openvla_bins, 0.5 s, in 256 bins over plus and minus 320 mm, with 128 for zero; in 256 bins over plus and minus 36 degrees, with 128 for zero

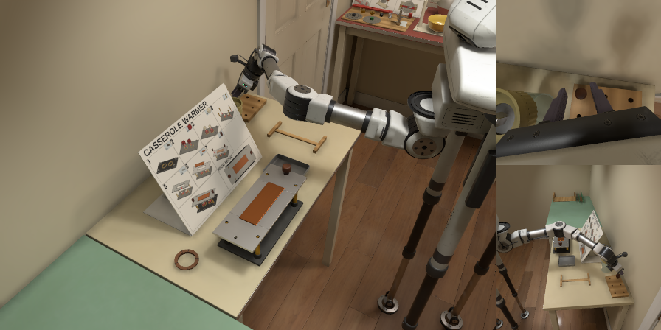R -57 -271 1707, -54 57 63, 17 -65 74, 44. Base. Camera 1011, -1 -75 -66

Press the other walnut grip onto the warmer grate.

128 130 130 128 128 128 102 128 128 128
